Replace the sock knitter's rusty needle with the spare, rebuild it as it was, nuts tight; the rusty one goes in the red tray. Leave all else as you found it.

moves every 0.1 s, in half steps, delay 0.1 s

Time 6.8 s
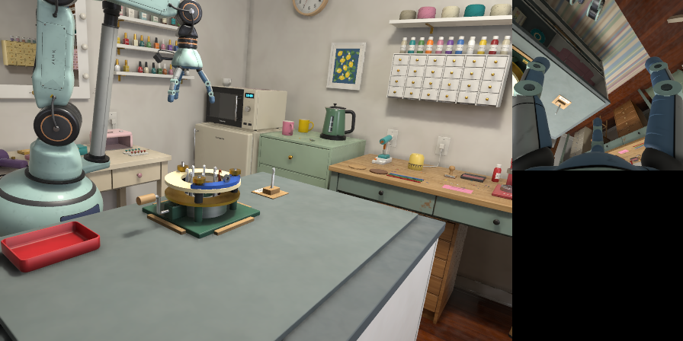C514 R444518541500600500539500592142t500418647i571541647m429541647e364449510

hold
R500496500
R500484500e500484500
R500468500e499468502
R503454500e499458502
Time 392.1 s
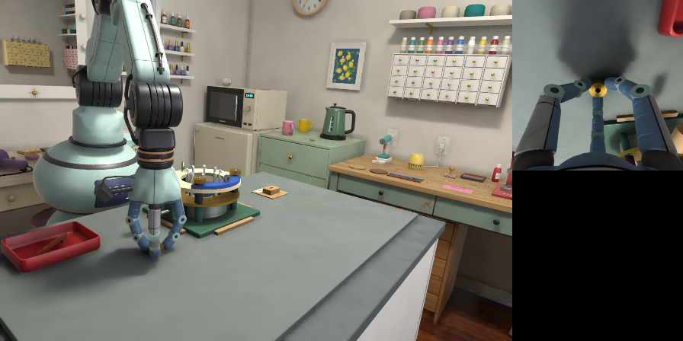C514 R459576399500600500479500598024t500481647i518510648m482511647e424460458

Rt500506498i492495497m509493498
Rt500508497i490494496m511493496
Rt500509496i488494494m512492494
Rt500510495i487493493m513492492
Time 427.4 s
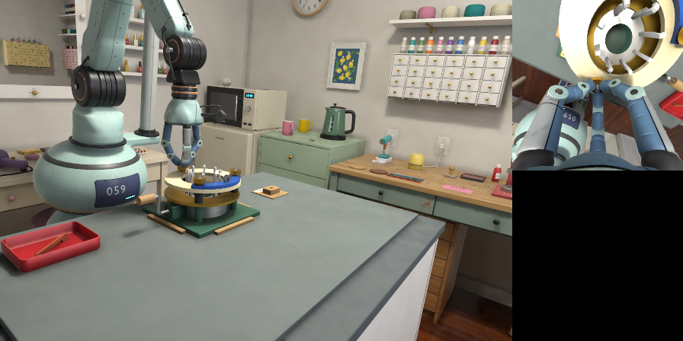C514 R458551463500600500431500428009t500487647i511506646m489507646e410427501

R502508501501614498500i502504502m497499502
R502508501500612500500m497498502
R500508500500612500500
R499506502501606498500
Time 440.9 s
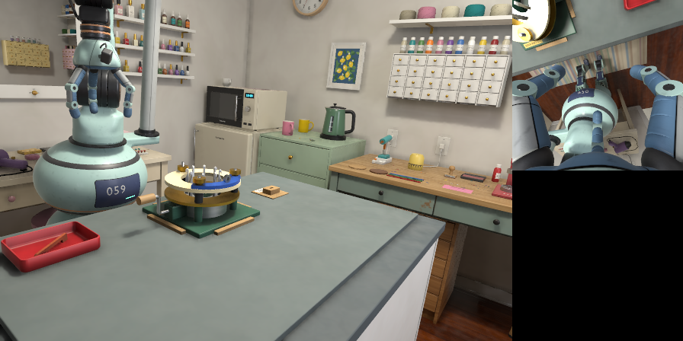C514 R411523453501600500400501491104t500440646i552530647m448530647e386420526

hold
hold
hold
hold
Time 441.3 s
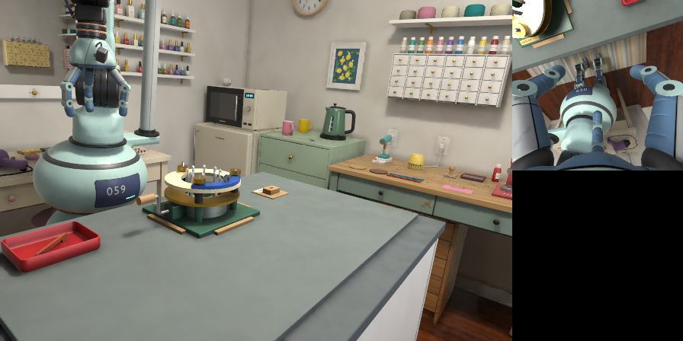C514 R410523454500600500400500491104t500440646i552530647m448530647e386420526

hold
R500500500
hold
hold
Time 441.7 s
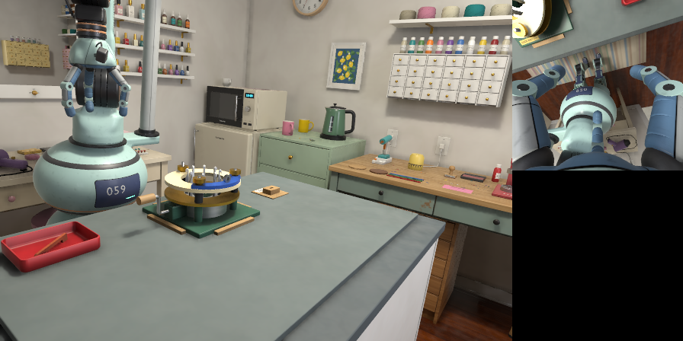C514 R410523454500600500400500491104t500440646i552530647m448530647e386420526

hold
hold
hold
hold
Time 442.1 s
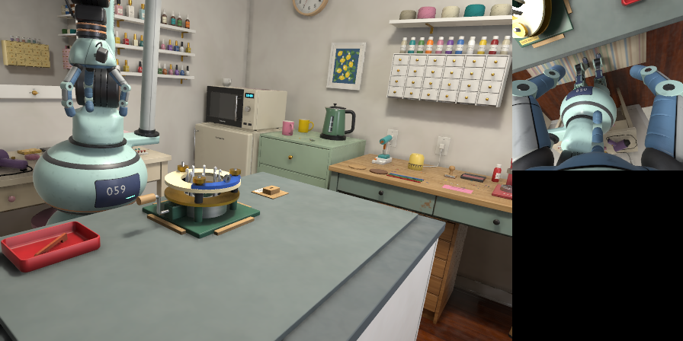C514 R410523454500600500400500491104t500440646i552530647m448530647e386420526

done
